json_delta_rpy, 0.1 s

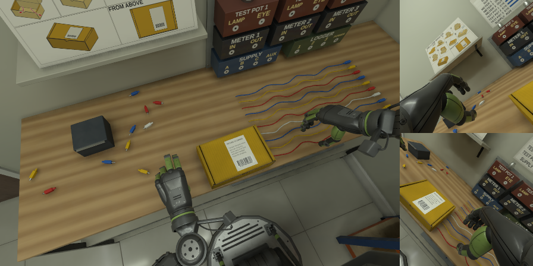R 383 -207 993, -2 10 -100, 98 22 1, 46, tips 14 16 124, 22 77 125, 4 77 125, -12 78 122, -28 79 109. L 455 204 960, 70 -3 -71, -71 3 -70, 45, tips 15 -16 125, 24 -76 126, 6 -77 126, -10 -40 66, -21 -39 59. Base. Camera 275 190 1539, 40 -15 -90, -38 -93 -1

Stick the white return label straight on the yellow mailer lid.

{"right": {"position": {"x": 0.3, "y": -0.3, "z": -0.4}, "grip": 0.47}, "left": {"position": {"x": 0.5, "y": 0.2, "z": -0.3}}}
